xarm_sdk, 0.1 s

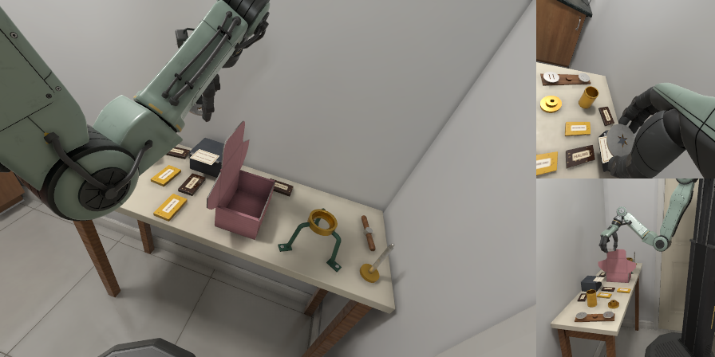R 481 -228 288, 1 1 -100, 93 37 1, 50, tips 19 21 149, 31 91 150, 8 90 150, -14 51 67. Base. Camera -107 -226 555, 74 -27 -62, -20 -96 18
arm.set_servo_cartesian([480.7, -227.6, 288.4, 179.4, -0.2, 111.4])
arm.set_gripper_position(371)
arm.move_thumb(19.3, 21.0, 148.9)
arm.move_index(31.2, 90.6, 149.9)
arm.move_middle(8.2, 90.1, 149.9)
arm.move_ring(-13.6, 51.4, 67.4)
base.move(0.0, 0.0, 0.0)

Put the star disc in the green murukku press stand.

arm.set_servo_cartesian([448.4, -282.3, 304.3, 179.8, 0.1, 106.4])
arm.set_gripper_position(262)
arm.move_thumb(20.5, 31.2, 147.7)
arm.move_index(30.6, 84.8, 149.2)
arm.move_middle(8.1, 85.2, 148.9)
arm.move_ring(-13.5, 50.5, 67.8)
base.move(-0.1, 0.0, 0.0)
